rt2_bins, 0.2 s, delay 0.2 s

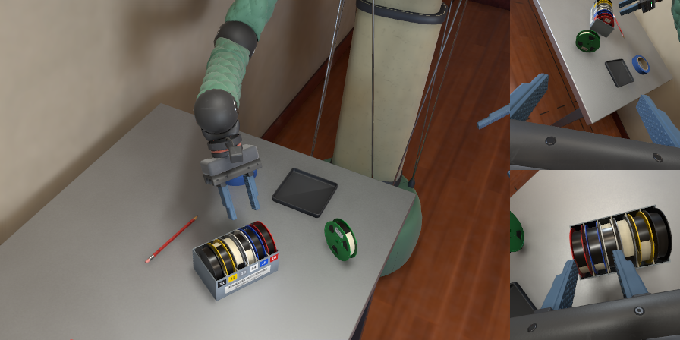R 919 -148 138, 32 41 -85, 79 -61 0, 44. L 652 313 241, 45 -74 -50, -67 -65 36, 110. Camera 1712 135 1007, -70 -23 -67, -34 94 3

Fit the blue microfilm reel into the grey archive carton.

0 127 126 140 128 128 128 152 128 128 128 128 128 128 0
